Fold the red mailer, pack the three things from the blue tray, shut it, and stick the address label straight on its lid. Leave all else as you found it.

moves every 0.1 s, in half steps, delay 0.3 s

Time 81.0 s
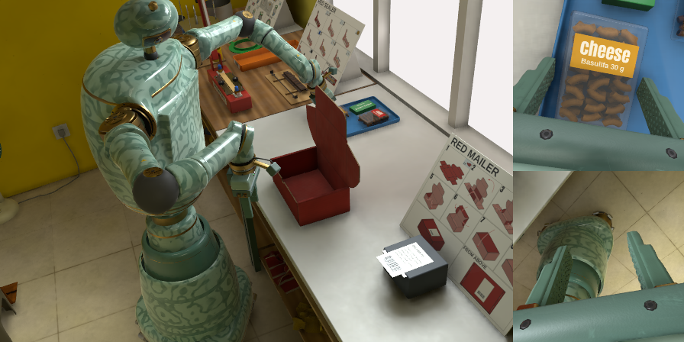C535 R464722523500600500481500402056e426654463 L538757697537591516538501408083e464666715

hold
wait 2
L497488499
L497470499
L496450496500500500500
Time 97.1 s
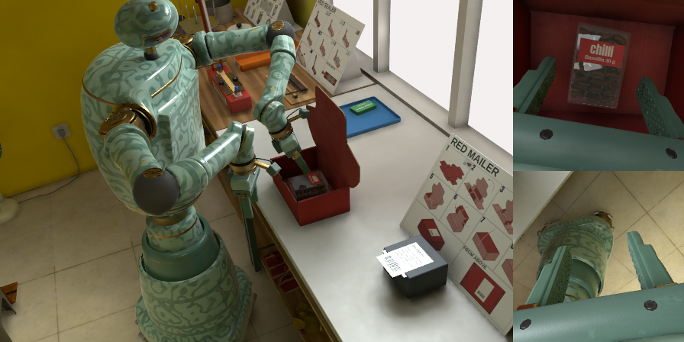C535 R464722523500600500481500402056e426654463 L504732588539592506517499401066e496654648

L456494616498506519500
L464498619499500521500
L470500623501494520500
L483504623501490515500
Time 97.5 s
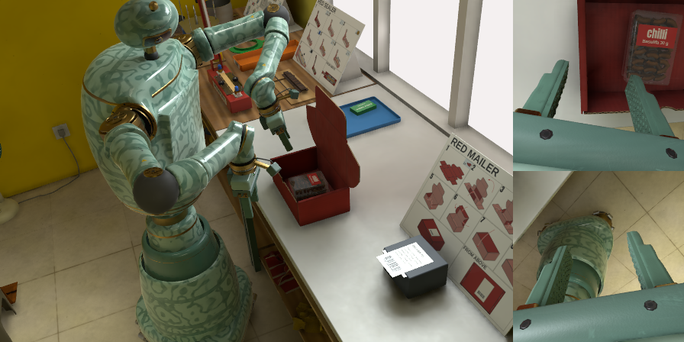C535 R464722523500600500481500402056e426654462 L492727612528596501508499400059e491649678

L506510618502486508500
L528516614503482501500
L548520608503480496500
L565522599504480494500
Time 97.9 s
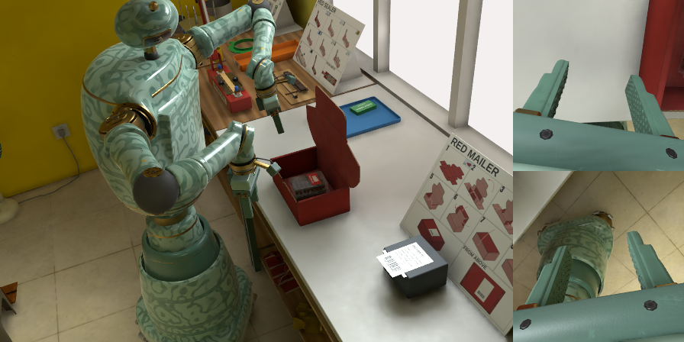C535 R464722523500600500481500402056e426654462 L488728635517598501513499401059e478652700

L585520589504484491500
L598518579505486488500
L602520574505486488500
L604520573505488488500
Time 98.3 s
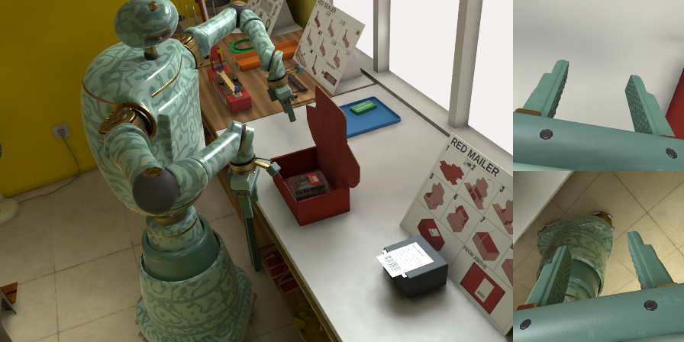C535 R464722523500600500481500402056e426654462 L499732658519598505527500404059e460658717

L605518575505488488500
L604518573505488488500
L604518573505488488500e533500477
L604518573505488488500
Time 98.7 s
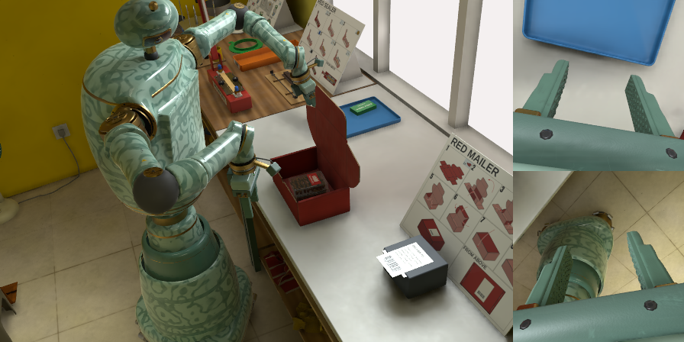C535 R464722523500600500481500402056e426654462 L522736674526596510536500407059e459660718

L603516571505488488500
L590516564504488489500
L570512550503490492500
L544506534504494494500
